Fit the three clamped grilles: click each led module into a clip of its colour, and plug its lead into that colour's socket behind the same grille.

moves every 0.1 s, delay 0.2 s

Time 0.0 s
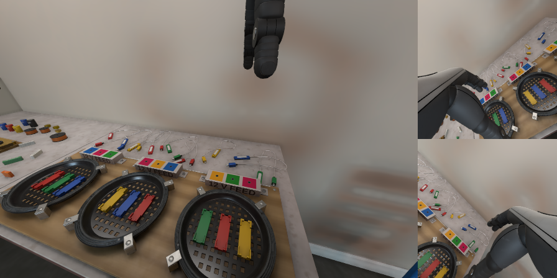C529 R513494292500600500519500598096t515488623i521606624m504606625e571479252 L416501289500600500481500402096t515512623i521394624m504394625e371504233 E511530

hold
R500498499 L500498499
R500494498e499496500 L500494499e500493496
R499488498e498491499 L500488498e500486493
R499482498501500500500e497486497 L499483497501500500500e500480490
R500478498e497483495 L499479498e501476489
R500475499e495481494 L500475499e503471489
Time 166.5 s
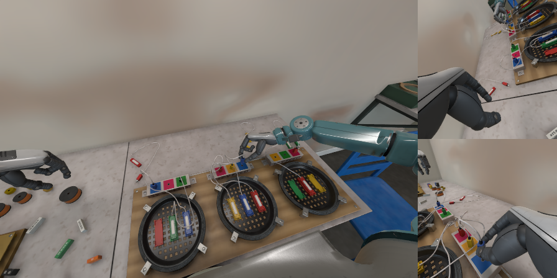C547 R535607328450570449428499569001t515535624i516559626m506544565e620550286 L396582294500600500431500428014t515474624i515433626m506456574e367532208 E484548

hold
hold
R501502501502500499500i500493498
R502504502503500499500t501506498
R502505501t501507498m500501499
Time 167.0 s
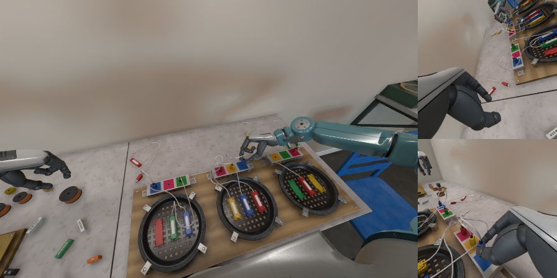C547 R535608328451571449428499569001t515535624i516558626m506544565e620550286 L396582294500600500431500428014t515474624i515433626m506456574e367532208 E484548

R501506500501500500500i501493498
R500506500
R500506500
R500506500
R500507500
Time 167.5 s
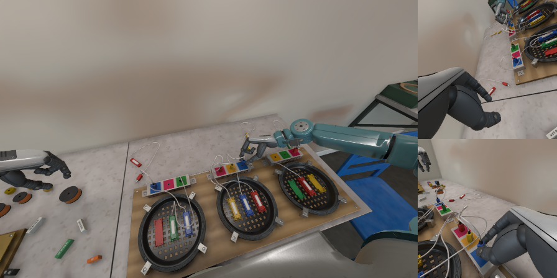C547 R535610328451571450428498569001t516535624i516558626m506545564e620551286 L396582294500600500431500428014t515474624i515433626m506456574e367532208 E484548

Rt500508498i501491497m500500499
Rt500510497i502489496
R501503499t500512497i502488496
Rt500513496i502487495
Rt501517494i503483493
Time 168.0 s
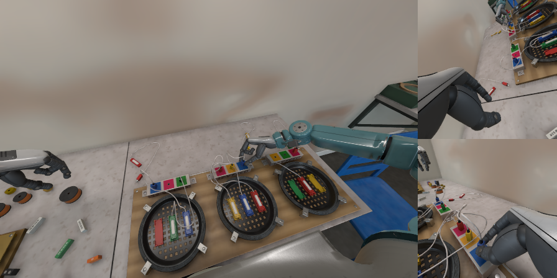C547 R535612329450571450428498569001t517536624i516558626m506545563e619552286 L396582294500600500431500428014t515474624i515433626m506456574e367532208 E484548

R500504499502500501500t501520492i504480492
R499505499503500503500
R500506498504500503500t500520492i502479491
R500507499504500504500
R501508498504500504500
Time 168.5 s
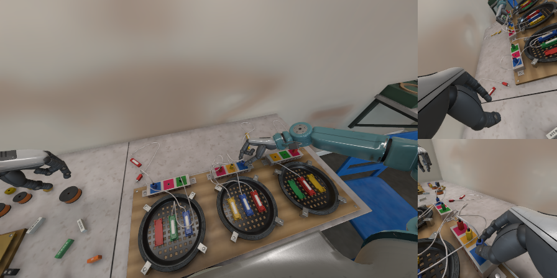C547 R535612328448571454428492569000t519537624i522558626m506545563e620553286 L396582294500600500431500428014t515474624i515433626m506456574e367532208 E484548

R502509497503500503500
R501509498502500502500
R500510498
hold
hold
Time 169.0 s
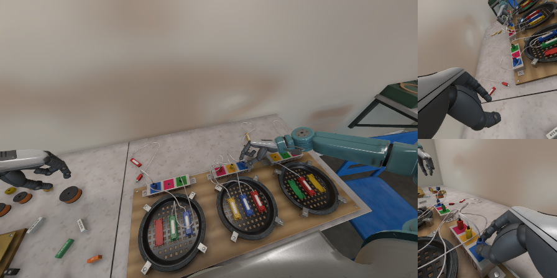C547 R536614329444571457429486569000t519538623i521559626m506545563e620554284 L396582294500600500431500428014t515474624i515433626m506456574e367532208 E484548

hold
R498504498494500494500t499509497i498487495
R498501498490500489500t500499500i500499500
R498500498493499491500i500501500
R499500498t501499500i501501500
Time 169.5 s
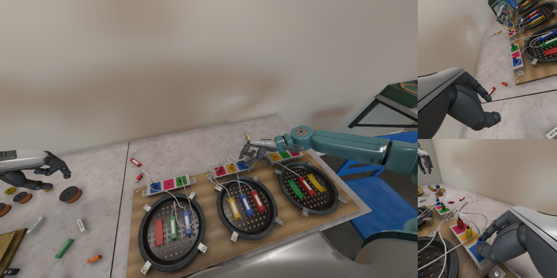C547 R536613328449571452428496569000t518537623i520560626m506545563e619553286 L396582294500600500431500428014t515474624i515433626m506456574e367532208 E484548

R499500498499500499500t501498500i501502500
Rt501497500i501502500
Rt499492500i499507499m500499504
Rt497493501i497505499m500500506
Rt497494501i495503499m500500506
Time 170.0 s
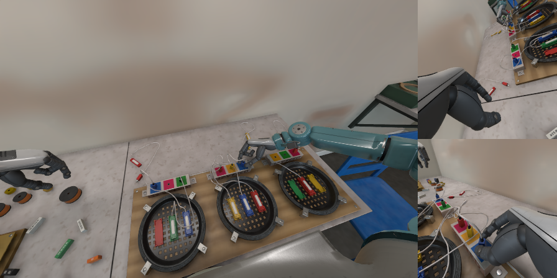C547 R535613327452572449428500569006t519533623i522564626m506545564e619552286 L396582294500600500431500428014t515474624i515433626m506456574e367532208 E484548

Rt497497501m500500506
R501500501i497500500m500499505
Rt499499500i498500500m500499504
hold
hold
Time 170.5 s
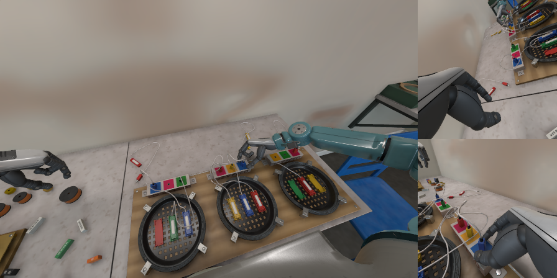C547 R536613328452572450428500569013t515527624i516568626m506544573e619552286 L396582294500600500431500428014t515474624i515433626m506456574e367532208 E484548

R505491505
R510481510501498500500
R513470513504494497500
R515465514508489494500
R523470516509487493500
R532481518510486493500
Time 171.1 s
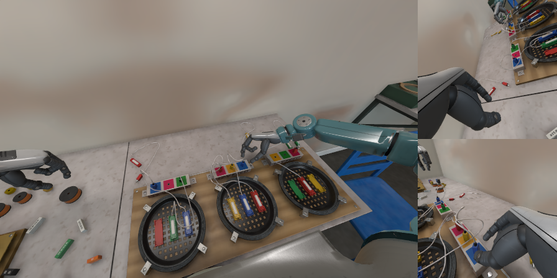C547 R541602333459577450422499563014t515527624i515567626m506543574e620548287 L396582294500600500431500428014t515474624i515433626m506456574e367532208 E484548

R537490519510486493500e496493508
R538495519511486493500
R538498519511485494500
R539500518511485495500
R540499519511486496500
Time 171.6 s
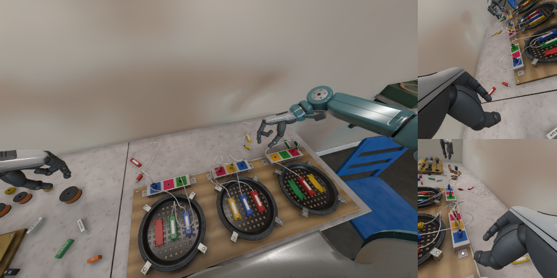C547 R559597342480588458410499543014t515527624i515567626m506544574e618545291 L396582294500600500431500428014t515474624i515433626m506456574e367532208 E484548

R539500519512486496500
R539503518512486496500
R538508518512486497500
R536516516512486498500
R532524514512486499500
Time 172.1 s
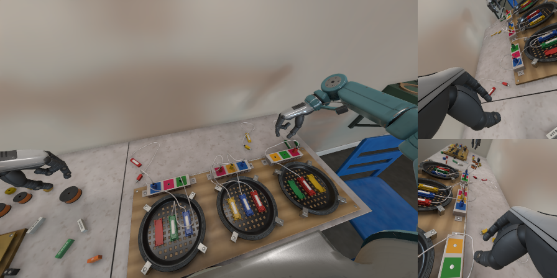C547 R583599354496597477401499515014t515527624i515567626m506544574e614546295 L396582294500600500431500428014t515474624i515433626m506456574e367532208 E484548

R526532511513486499500
R521537509512487499500
R515534506509490499500
R510527504506493500500
R505515502
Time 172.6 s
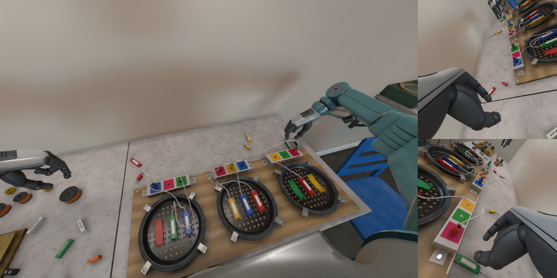C547 R597615360500600497400499491014t515527624i515567626m506544574e606552301 L396582294500600500431500428014t515474624i515433626m506456574e367532208 E484548

R501505501501499499500
hold
hold
R500505501
R500510502
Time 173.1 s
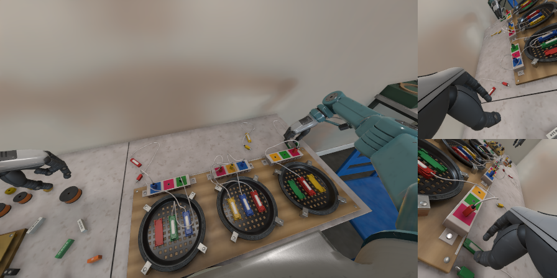C547 R598619361500600500401500488014t515527624i515567626m506544574e604554303 L396582294500600500431500428014t515474624i515433626m506456574e367532208 E484548

R499513502
R499512501501500500500
R500508500
Rt500502500i500497500
Rt500504500i500495500
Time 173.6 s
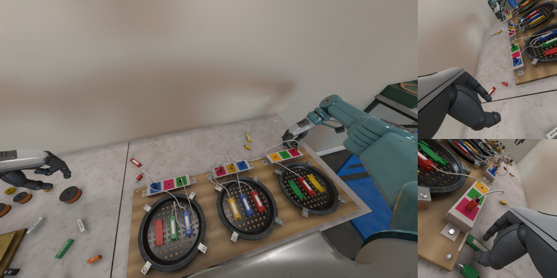C547 R598624362500600501401500488014t515527624i515567625m506544574e599556306 L396582294500600500431500428014t515474624i515433626m506456574e367532208 E484548

hold
R501502500t499504500i500494500
Rt500504500i501493500
Ri501493499
Rt500504500i501492499
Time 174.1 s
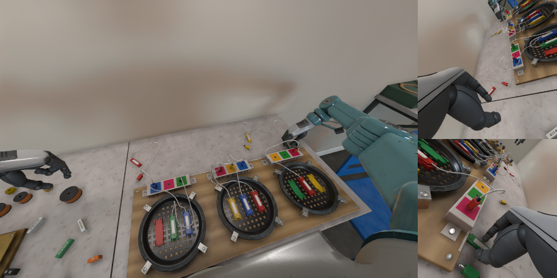C547 R598624362499600501401499488007t515532624i515563626m507544574e599556306 L396583294500600500431500428014t515474624i515433626m506456574e367532208 E484548

Rt500502499i500495498
Rt500506498i501492498m500500498
Rt501510497i502488496m500500497
Rt501511497
R501500500t501511497m500500497
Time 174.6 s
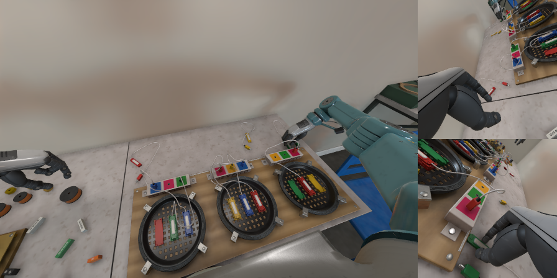C547 R598624362499600501401499488005t515532624i515560626m507544573e599556306 L396583294500600500431500428014t515474624i515433626m506456574e367532208 E484548

R501489500i502488496m500500497
R501475500m500500497e520486490
R500460499500499500500m500500497
R498453496500498500500
R496453487500498500500t501512497m500500497
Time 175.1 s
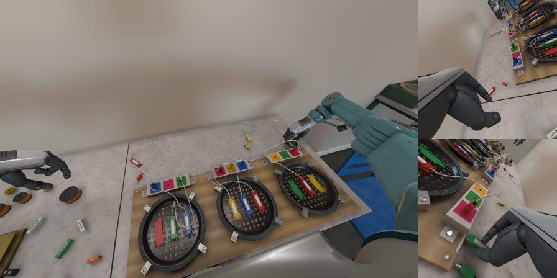C547 R598617361500600501401500488004t515532624i516559626m507544568e606551302 L396582294500600500431500428014t515474624i515433626m506456574e367532208 E484548

R494457475499497500500
R490470462499497500500m500500497
R486484454500497501500
R485494449500497501500
R484499447499497501500m500501498
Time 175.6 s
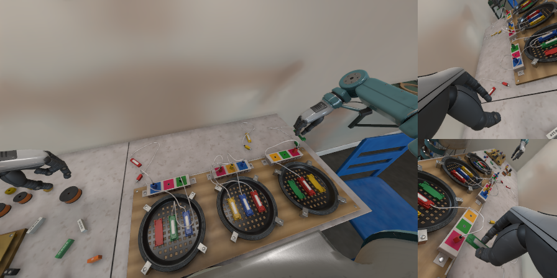C547 R594596349501600501401501483004t515533624i516559626m507544565e623541285 L396582294500600500431500428014t515474624i515433626m506456574e367532208 E484548

R484502446499497501500
R484504447499497501500
R485510449499497501500e508479470
R486519453499497501500e505485476
R489530462e502493487
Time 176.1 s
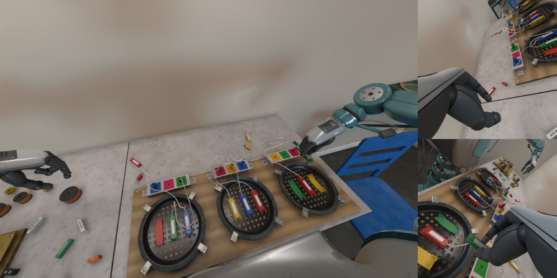C547 R586596320501600500403501478005t515533624i516559626m507545562e631527265 L396582294500600500431500428014t515474624i515433626m506456574e367532208 E484548

R492537472500498501500
R495536483500498500500
R498529491
R500516496500499500500
hold
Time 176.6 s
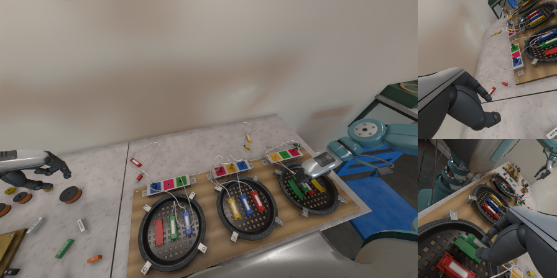C547 R581612304501600500403501474005t515533624i516559626m507545562e632527263 L396582294500600500431500428014t515474624i515433626m506456574e367532208 E484548

hold
R500500500
R500501500
R499504501500502500500
R498507501500504500500t502512496i502489497
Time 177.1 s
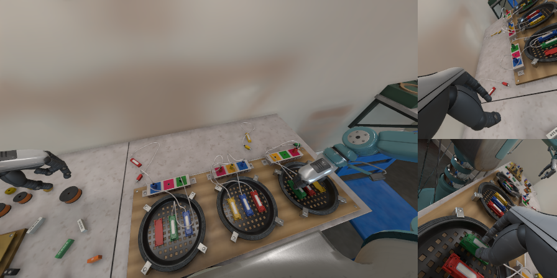C547 R581615304501600500404501474005t515533624i516559626m507545562e632527263 L396582294500600500431500428014t515474624i515433626m506456574e367532208 E484548

R499507501
R500506500
R500505500
R499504500
hold
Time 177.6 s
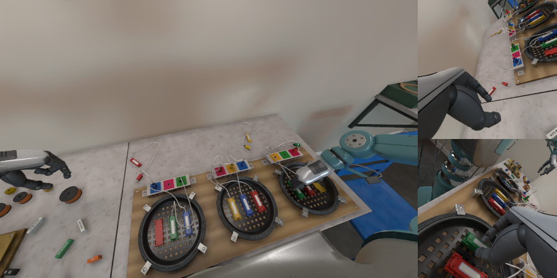C547 R581618304501600500403501477005t516532624i516559626m507545562e631528264 L396582294500600500431500428014t515474624i515433626m506456574e367532208 E484548

hold
R500503500t502516495i502487495m500500501
R500505500t503526490i504477490m500500502
R500508500t504534484i506469484m500500501
R500510500t504535483
R500513500
R500515500t504533485i507468483
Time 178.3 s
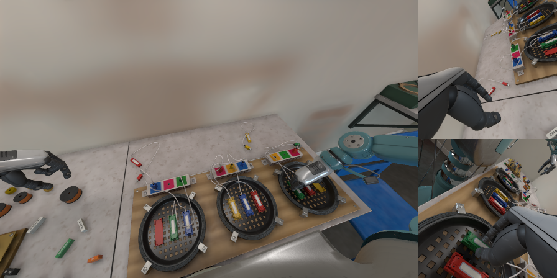C547 R581619305501600500403501477003t516533624i516558625m507545563e631529265 L396583294500600500431500428014t515474624i515433626m506456574e367532209 E484548

Rm500500499
hold
hold
R501508500t502526490i504476489
R501502500499500500500t500509497i501492497
R500500500t500499500i499500500
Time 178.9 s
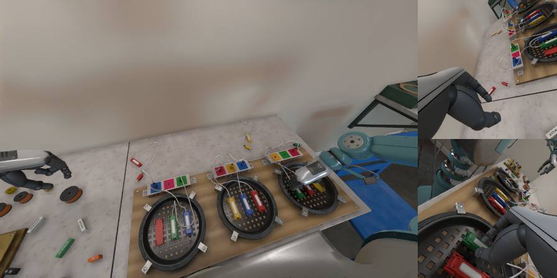C547 R581619305500600500403500477004t516532624i517557625m507545563e632529265 L397583294500600500431500428014t515474624i515433626m506456574e367532208 E484548

R500500499t500498500i499501500
Rt500498500i500501500
Rt500498500i500502500
Rt500496500i499505500m500500502
Ri499507500m500500504
Rt500498500m500499504
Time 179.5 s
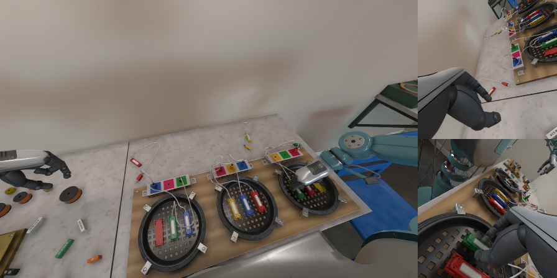C547 R581619304500600499403500477009t516528624i516560625m507545563e631529265 L396582294500600500431500428014t515474624i515433626m506456574e367532208 E484548

Ri500503500m499499507
Rt500501500m499500505
Re501505498
Rm500500502
R500500501m500500502e502507496
